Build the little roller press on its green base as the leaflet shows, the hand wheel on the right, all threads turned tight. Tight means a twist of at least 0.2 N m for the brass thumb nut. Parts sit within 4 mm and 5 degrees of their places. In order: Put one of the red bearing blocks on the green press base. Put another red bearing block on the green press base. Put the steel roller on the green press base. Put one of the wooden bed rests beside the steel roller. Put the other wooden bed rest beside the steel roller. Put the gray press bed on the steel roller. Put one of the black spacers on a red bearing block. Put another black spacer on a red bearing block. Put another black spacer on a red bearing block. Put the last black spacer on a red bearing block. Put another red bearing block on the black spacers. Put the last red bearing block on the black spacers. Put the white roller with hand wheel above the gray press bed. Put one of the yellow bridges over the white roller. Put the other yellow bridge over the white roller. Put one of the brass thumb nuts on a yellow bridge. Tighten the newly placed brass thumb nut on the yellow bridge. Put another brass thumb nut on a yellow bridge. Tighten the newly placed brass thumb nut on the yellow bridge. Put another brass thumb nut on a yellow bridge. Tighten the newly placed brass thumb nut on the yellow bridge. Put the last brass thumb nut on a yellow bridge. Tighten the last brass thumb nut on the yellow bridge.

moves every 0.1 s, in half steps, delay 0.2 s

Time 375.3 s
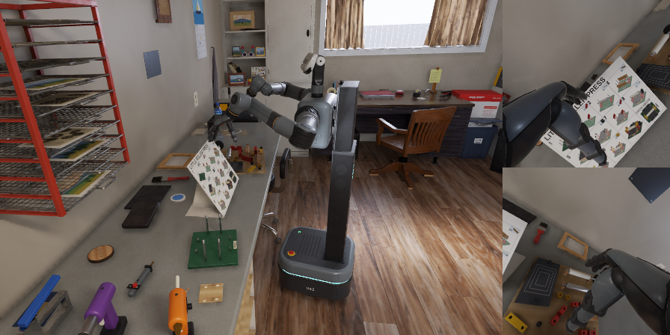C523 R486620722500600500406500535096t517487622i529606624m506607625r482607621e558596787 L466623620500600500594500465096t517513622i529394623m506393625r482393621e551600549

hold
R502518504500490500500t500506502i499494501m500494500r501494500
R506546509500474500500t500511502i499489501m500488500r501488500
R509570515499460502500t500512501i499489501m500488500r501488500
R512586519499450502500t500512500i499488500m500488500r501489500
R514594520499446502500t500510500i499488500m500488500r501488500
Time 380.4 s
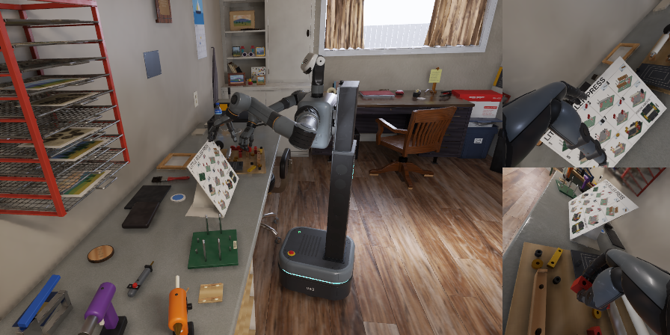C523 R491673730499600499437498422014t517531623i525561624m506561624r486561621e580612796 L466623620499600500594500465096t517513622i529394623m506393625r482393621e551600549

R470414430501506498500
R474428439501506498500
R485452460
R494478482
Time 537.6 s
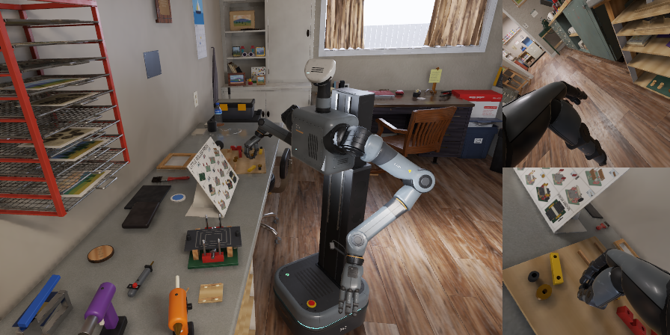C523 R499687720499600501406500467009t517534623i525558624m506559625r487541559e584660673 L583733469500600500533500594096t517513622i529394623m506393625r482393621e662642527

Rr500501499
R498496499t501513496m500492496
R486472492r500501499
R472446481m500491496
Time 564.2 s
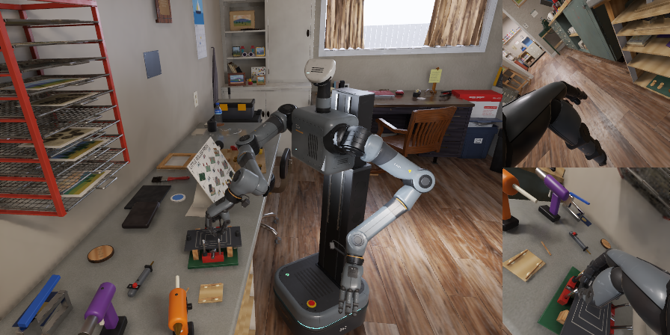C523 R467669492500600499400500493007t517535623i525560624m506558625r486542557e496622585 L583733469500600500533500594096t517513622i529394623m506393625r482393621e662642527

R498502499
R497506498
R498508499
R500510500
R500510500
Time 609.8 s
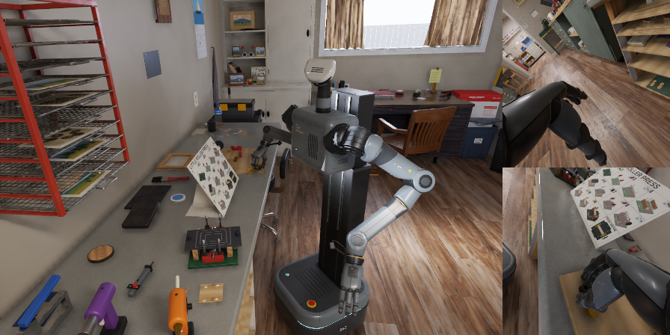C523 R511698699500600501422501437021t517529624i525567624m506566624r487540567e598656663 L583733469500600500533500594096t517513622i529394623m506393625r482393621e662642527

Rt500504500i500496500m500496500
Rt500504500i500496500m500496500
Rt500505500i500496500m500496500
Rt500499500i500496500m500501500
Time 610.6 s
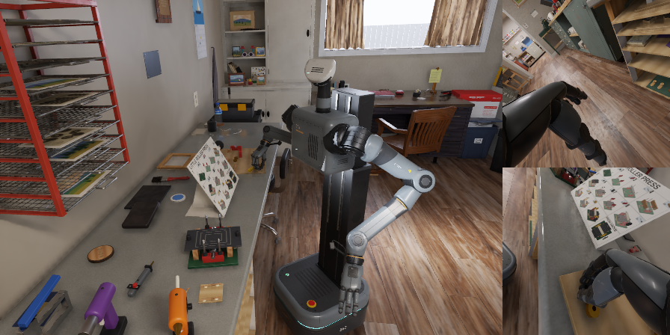C523 R511698699500600501423501437012t517532624i525559625m506562624r487540567e598656664 L583733469500600500533500594096t517513622i529394623m506393625r482393621e662642527

R500482500t501509498
R500474500t501509497i500495498m500494497r500500497
R500468500t501511497i499494498m500493497r500500497
R500462500
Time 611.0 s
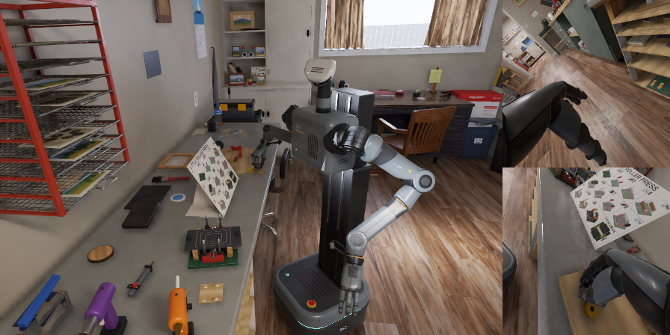C523 R511695699500600501423501437009t517536624i525560625m506562625r487540564e598655665 L583733469500600500533500594096t517513622i529394623m506393625r482393621e662642527

R500460500r500500497
R500474500
R500490500
Rr500501498
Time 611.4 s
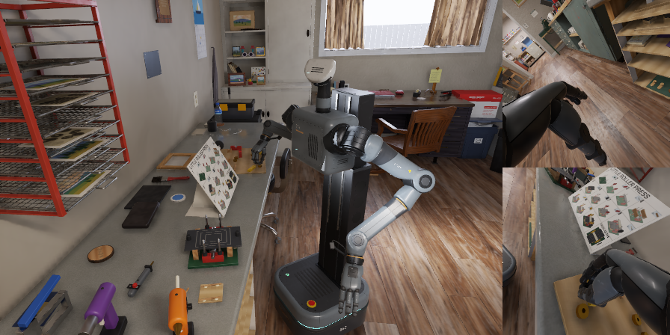C523 R511687699500600501423501437008t517536624i525560624m506561625r487541560e599653667 L583733469500600500533500594096t517513622i529394623m506393625r482393621e662642527

hold
R496498502
R483478508r500501498
R465456516
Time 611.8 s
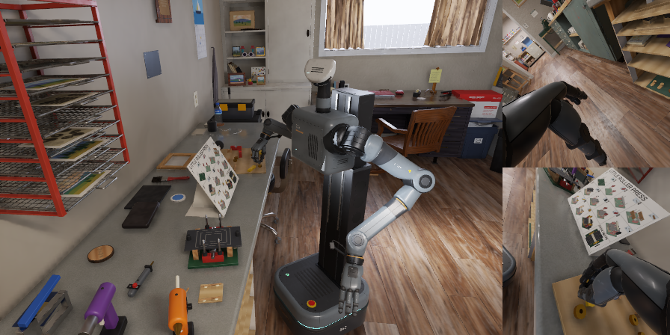C523 R511686699500600501423501437008t517536624i525560624m506561625r487541558e599653667 L583733469500600500533500594096t517513622i529394623m506393625r482393621e662642527

R438448525501500503500
R417446529501500505500
R403444528503502507500t501512496m500493497r500501500
R397444524505502508500t501513496i500494498m500492497
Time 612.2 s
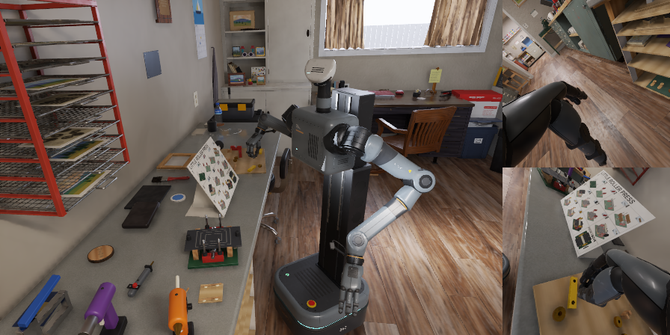C523 R495674705498600502423499437008t517536624i525560624m506561625r486542556e589652679 L583733469500600500533500594096t517513622i529394623m506393625r482393621e662642527

R394444517505504510500t502515495i499493498
R393442510506506513500m500491496
R395440499506508513500
R399436490505508515500
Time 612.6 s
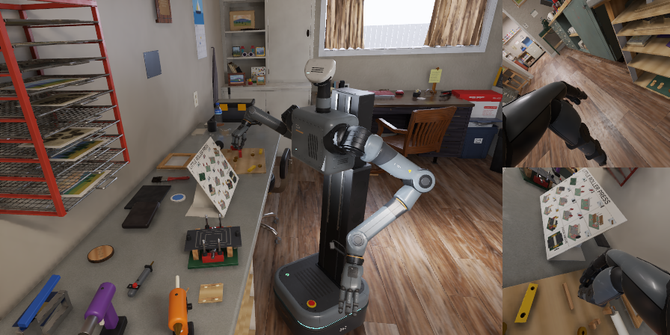C523 R472661708491599506421496439008t517536624i525560625m506561625r486543556e571650692 L583733469500600500533500594096t517513622i529394623m506393625r482393621e662642527

R400434479505508515500
R405434468505510515500
R410432455504508512500
R417432444504508512500
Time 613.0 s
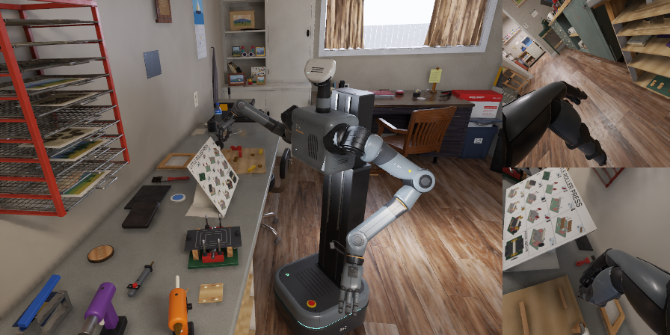C523 R452648705483598509418491444008t517536624i525560625m506561624r486543556e554646697 L583733469500600500533500594096t517513622i529394623m506393625r482393621e662642527

R425432431503508514500
R434436420502508513500
R445440410502508513500
R454442402501508510500
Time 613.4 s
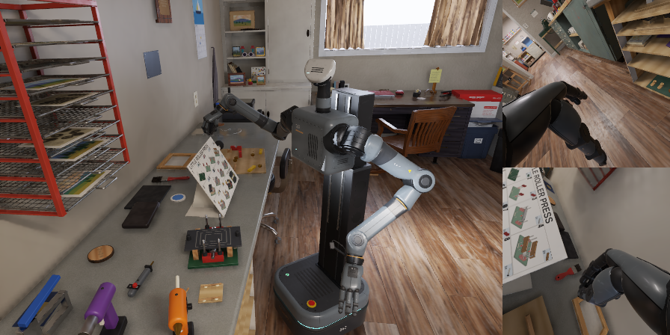C523 R433632688475596513415485449008t517536624i525560625m506561624r486543556e540640700 L583733469500600500533500594096t517513622i529394623m506393625r482393621e662642527

R464448394499508509500
R473456387500508507500
R485462383499508506500
R493468381497508505500
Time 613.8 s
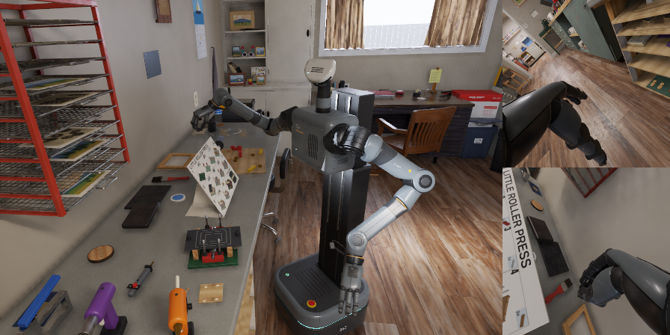C523 R426621665470594516413480455008t517536624i525560625m506561624r486543556e528633700 L583733469500600500533500594096t517513622i529394623m506393625r482393621e662642527

R499476380496508502500
R504484378495508501500
R511490378494508499500
R517496377494508499500e446428481
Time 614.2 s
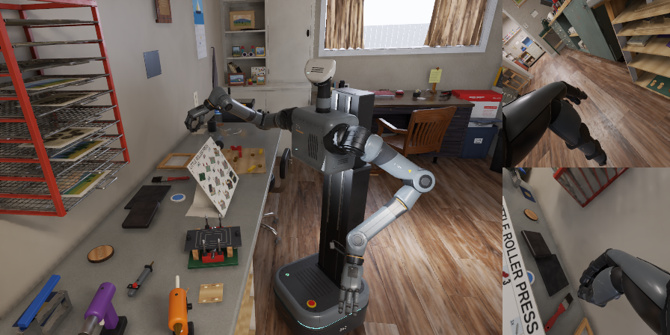C523 R425616641470594516411478461008t517536624i525560625m506561624r486543556e516623699 L583733469500600500533500594096t517513622i529394623m506393625r482393621e662642527

R522504380493508496500e450424479
R524510384493508496500e445440467
R527516387491508495500e429482443
R530522385491508492500
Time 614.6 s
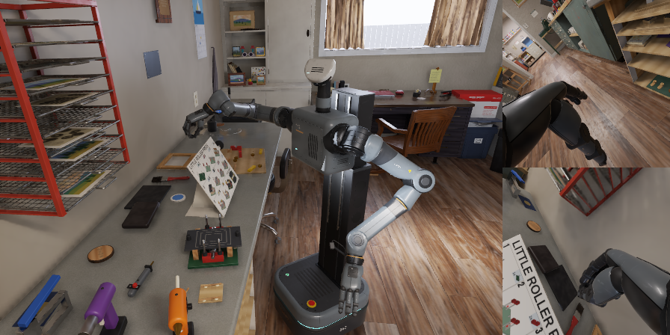C523 R430617612474595514407479469008t517536624i525560625m506561624r486543556e503607693 L583733469500600499533501594096t517513622i529394623m506393625r482393621e662642527

R534530383492508490500
R538534385492508490500
R540538388492508490500
R541544394492510490500
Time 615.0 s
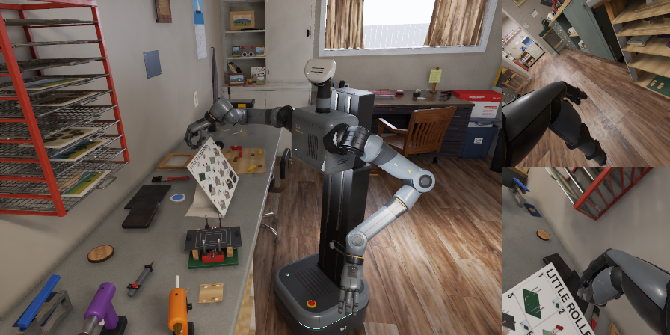C523 R436623590481598510404483476008t517536624i525560625m506561624r486543556e487614674 L583733469500600499533500594096t517513622i529394623m506393625r482393621e662642527

R544550398492510490500
R543556402492510490500e477530407
R544562405493510489500e486530412
R545566410493510489500e494534417
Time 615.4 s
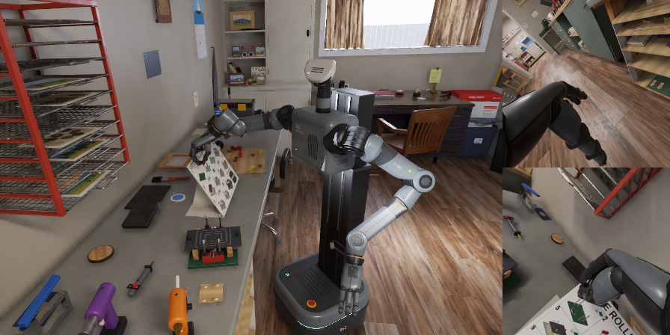C523 R445635567489599506402490485008t517536624i525560625m506561624r486543556e479622653 L583733469500600500533500594096t517513622i529394623m506393625r482393621e662642527

R546572413492510490500e503536422
R546576418494510491500
R546582425495510492500
R543584433497510493500
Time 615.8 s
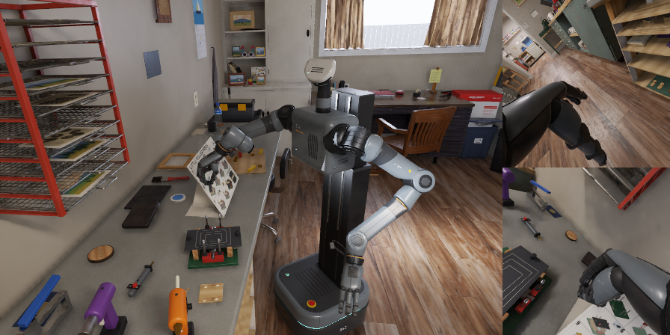C523 R455650547497600501400497494008t517536624i525560625m506561624r486543556e479629635 L583733469500600500533500594096t517513622i529394623m506393625r482393621e662642527

R535578446496506495500
R528568461497504498500
R517542480e508512484
R506516494t500512496
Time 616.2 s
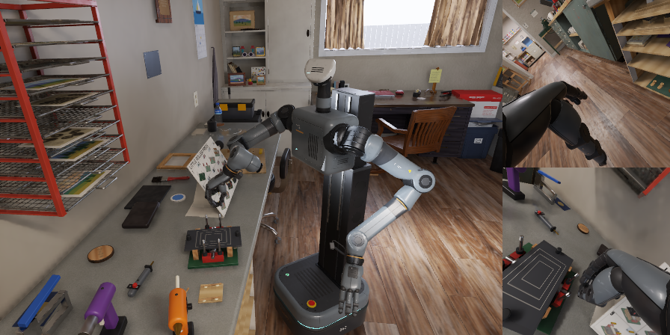C523 R463668534500600500400500499008t517536624i525560625m506561624r486543556e483637624 L583733469500600500533500594096t517513622i529394623m506393625r482393621e662642527

Rt500511497i500495498m500493497
Rt500510497
hold
R497500501
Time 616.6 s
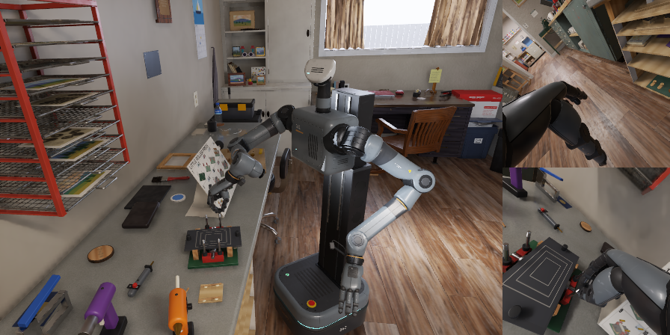C523 R464670534500600499400500500008t516535624i525559624m506561624r486543556e483637624 L583733469500600500533500594096t517513622i529394623m506393625r482393621e662642527

R496504502502500501500
R496508502
R500508500
R500510500
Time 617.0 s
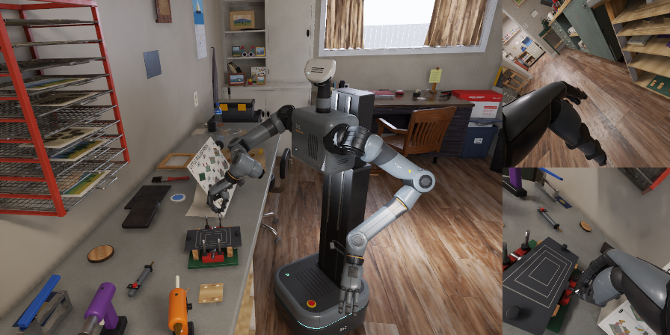C523 R463671534500600500400500500008t516535624i525559624m506561624r486543556e483637624 L583733469500600500533500594096t517513622i529394623m506393625r482393621e662642527

R500510500
R500508500
R500506500
R499508502t502512496
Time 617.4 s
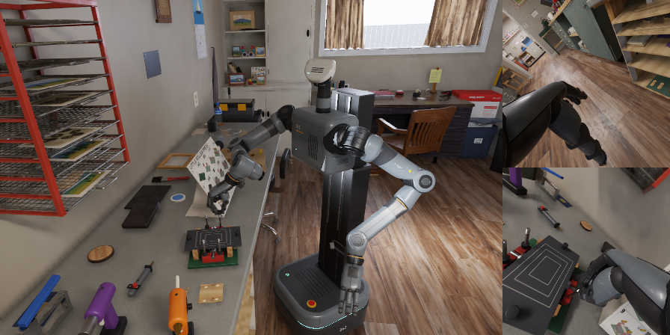C523 R463673534500600500400500499008t516535624i525559624m506561624r486543556e483638624 L583733469500600500533500594096t517513622i529394623m506393625r482393621e662642527

R499508502
R499508502
R500510500t501511497
R500512500t501513496
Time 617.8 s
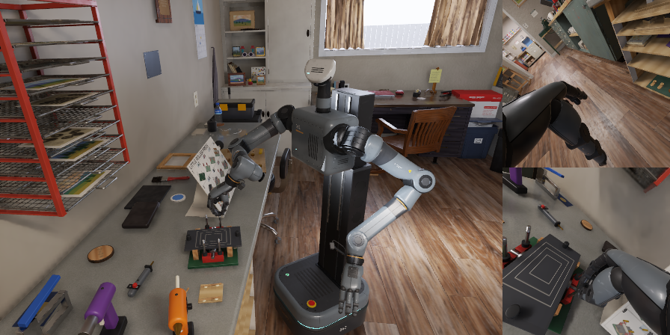C523 R463674534500600500400500500008t517535624i525559624m506560624r486543556e484639624 L583733469500600500533500594096t517513622i529394623m506393625r482393621e662642527

R499512502t500511497
R499512502
R499510502
R500500500t501514496m500493497
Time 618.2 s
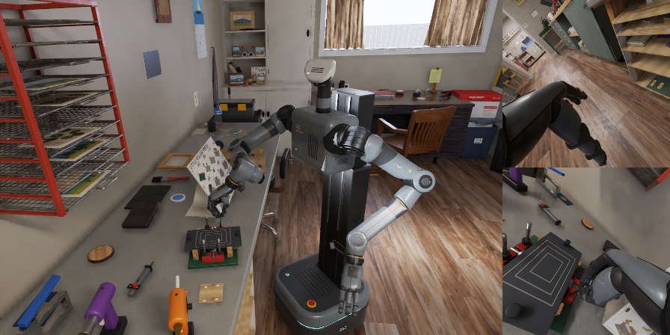C523 R463676534500600500400500500008t517535624i525559624m506560624r486543556e484639624 L583733469500600500533500594096t517513622i529394623m506393625r482393621e662642527

Rt501515495i500495498
hold
Rt501514495
hold
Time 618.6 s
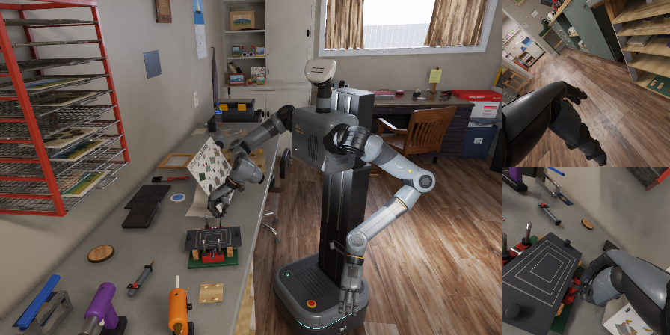C523 R463676534500600500400500500008t517535624i525559624m506560624r486543556e484639624 L583733469500600500533500594096t517513622i529394623m506393625r482393621e662642527

hold
R499500502t501511497i500495499
Rt501512496
R498502499
R501502498t501511497i500496499m500494497
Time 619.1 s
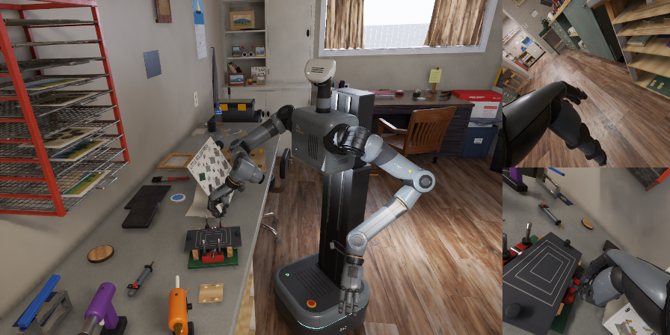C523 R463676534500600500400500500008t517535624i525559624m506560624r486543556e484639624 L583733469500600500533500594096t517513622i529394623m506393625r482393621e662642527

Rt501513496i500495499m500493497
Ri500495498
R502502501
R501502503
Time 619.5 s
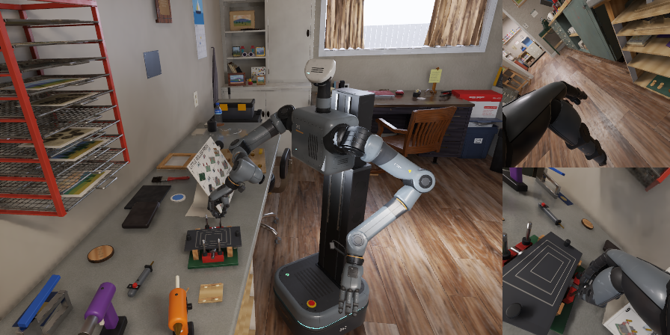C523 R463676534500600500400500500008t517535624i525559624m506560624r486543556e484639624 L583733469500600500533500594096t517513622i529394623m506393625r482393621e662642527

hold
R497502501
Rt501511497i500496499
R498502499
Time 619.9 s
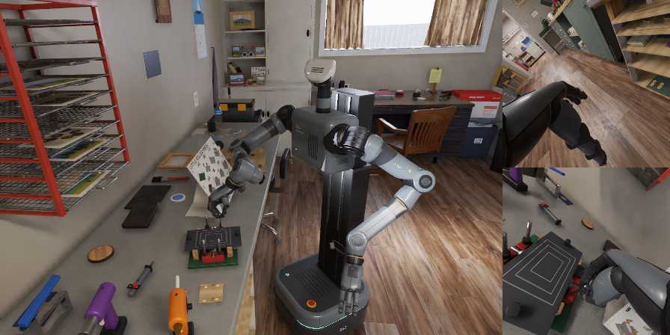C523 R463677534500600500400500499008t517535624i525559624m506560624r486543556e484640624 L583733469500600500533500594096t517513622i529394623m506393625r482393621e662642527

R498504499
R501504498m500494497
hold
R502502501
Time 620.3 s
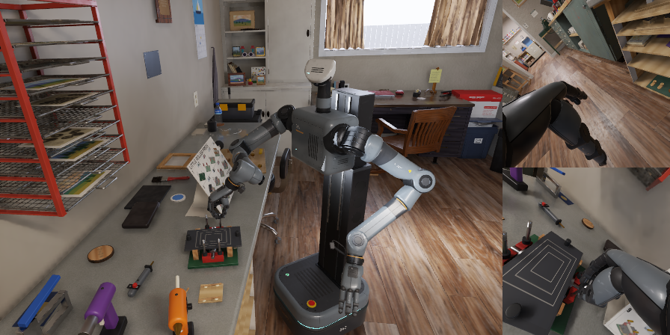C523 R463678533500600500400500500008t517535624i525559624m506560624r486543556e484640624 L583733469500600500533500594096t517513622i529394623m506393625r482393621e662642527

hold
R501502503
R499502502
R497502501
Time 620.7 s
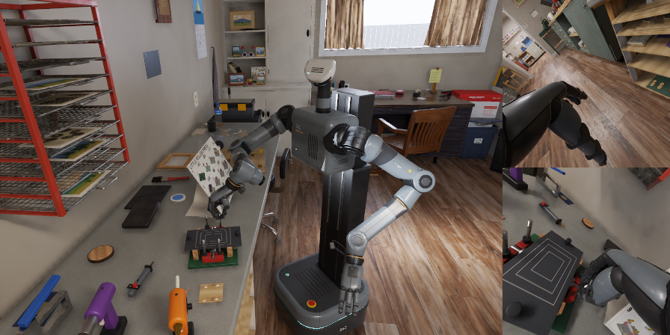C523 R464678534500600500400500500008t517535624i525559624m506560624r486543556e485640624 L583733469500600500533500594096t517513622i529394623m506393625r482393621e662642527

R497502501
R498504499
hold
R500502500
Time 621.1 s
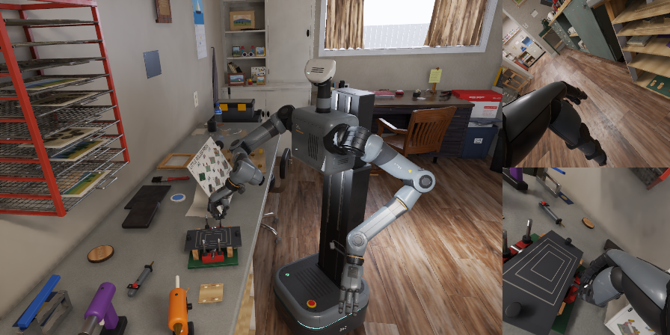C523 R463678534500600500400500500008t517535624i525559624m506560624r486543556e485640624 L583733469500600500533500594096t517513622i529394623m506393625r482393621e662642527

R500502500
hold
hold
R500520500
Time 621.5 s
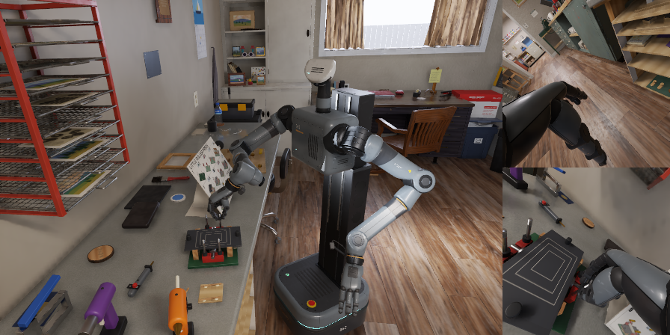C523 R463679534500600500400500500008t517535624i525559624m506560624r486543556e485640624 L583733469500600500533500594096t517513622i529394623m506393625r482393621e662642527

R500538500
R500542500
R500536500
R500530500
